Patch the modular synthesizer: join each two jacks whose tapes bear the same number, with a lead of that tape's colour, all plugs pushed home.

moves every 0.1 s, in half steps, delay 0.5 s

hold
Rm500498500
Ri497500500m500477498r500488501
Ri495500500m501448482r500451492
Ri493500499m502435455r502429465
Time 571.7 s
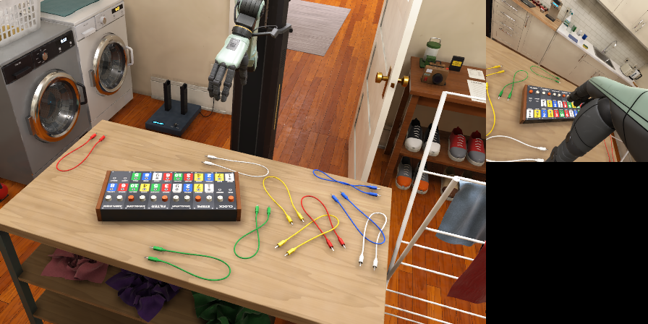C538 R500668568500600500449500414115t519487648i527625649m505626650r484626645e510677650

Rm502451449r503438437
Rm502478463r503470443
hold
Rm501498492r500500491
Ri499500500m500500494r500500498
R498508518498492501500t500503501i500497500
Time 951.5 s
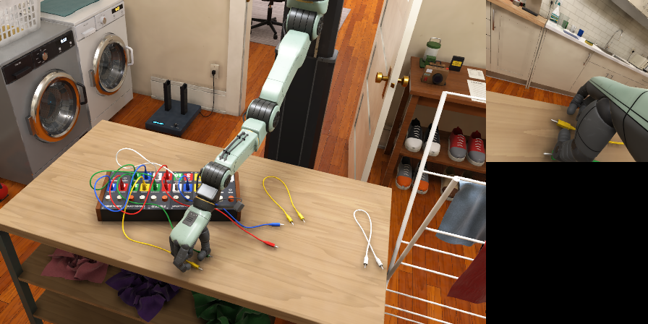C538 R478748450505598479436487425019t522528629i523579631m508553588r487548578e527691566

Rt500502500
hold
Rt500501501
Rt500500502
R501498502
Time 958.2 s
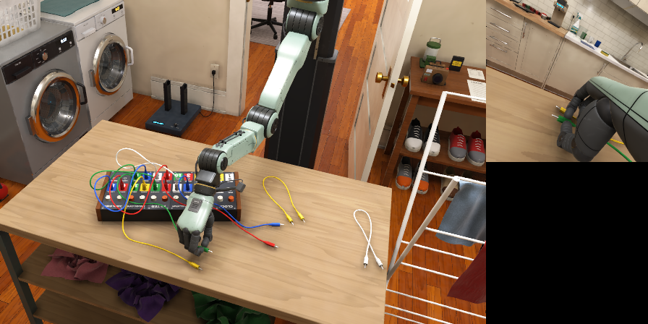C538 R482741460509598482455488412000t523542629i526566631m508553583r487549574e527703576

R479452556505452507500t501513494
R479458560504448505500t501513493i499488492
R477464563501446504500t502514493i500487492
R478470565500448504500m500500501r500500501
R477476572496448506500t503515492i499487491
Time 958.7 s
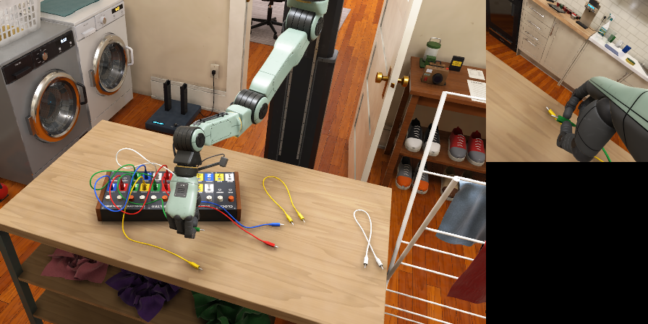C538 R475726465510599502483504402000t523542629i528565631m508553580r487550571e516683567

R474480577491448506500i503486491
R468490588491450504500
R463498596491450504500t502516492i503485490
R458506596492458501500
R457514592493468498500t502517491i503483489m500500499r500500499
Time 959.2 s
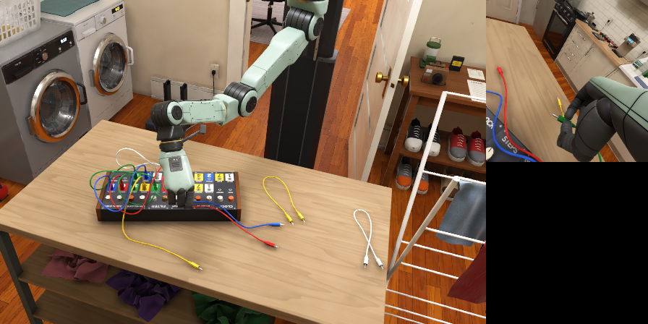C538 R469716482501600505531505405000t523542629i525565631m508553579r487550571e506679571

R469514575493480503500
R487508555487492511500t502518490i503482488
R501506545485496517500
R502506544483498522500t502519489i504482487
R503512546479498523500
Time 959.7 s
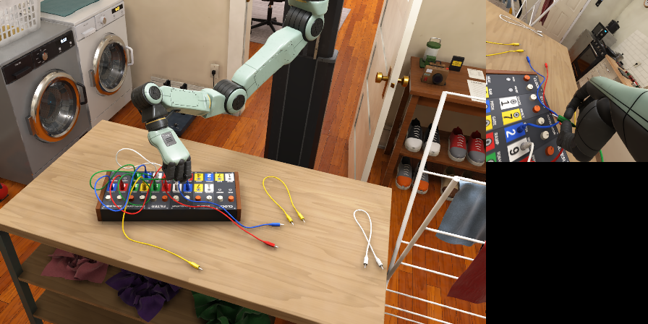C538 R459714506497600495569498427000t523542629i526565631m508554580r487550571e497683582

R504520548475498525500t502520488i504481486m500500499r500501499
R502526542472500528500
R503532529467500530500t503521488i505480485
R505536517465500531500
R504534511467500530500t503522487i505479484m500500499r500500499
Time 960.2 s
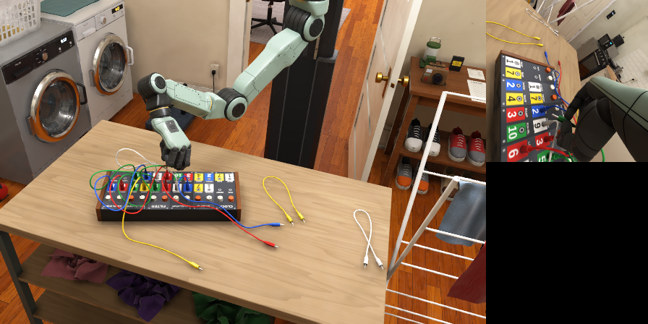C538 R456716520483596479574499433000t523542628i525565631m508554579r487550570e498697594

R502526510474500526500
R500522506479500519500t503519489i505481486m500500498
R501514502485500512500t502515492i504484489m500501497r499501498
R501506502t501511495i502488492
hold
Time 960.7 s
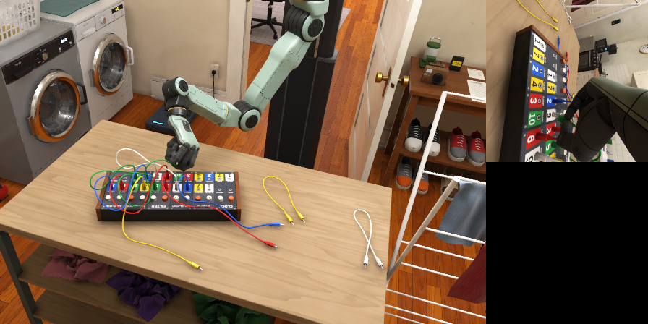C538 R456723528458578453575500434000t523543628i525565631m508554578r487551569e513719611

hold
hold
hold
hold
hold
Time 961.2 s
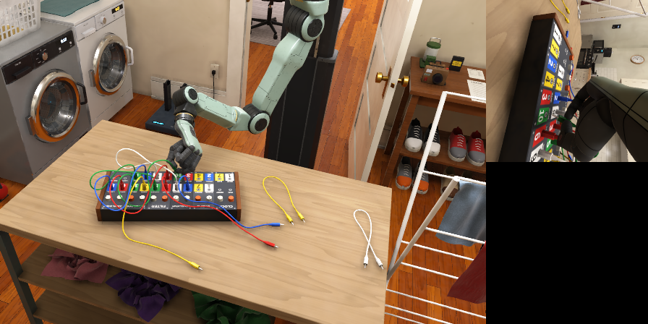C538 R455726528449564443575500434000t523543628i525565631m509554575r486552567e523727619

hold
R503502501487500511500
R504506505473498524500
R507508508468498528500t501512494i503487491m500500501
R507508508469500530500t502515493i504484489r500500501
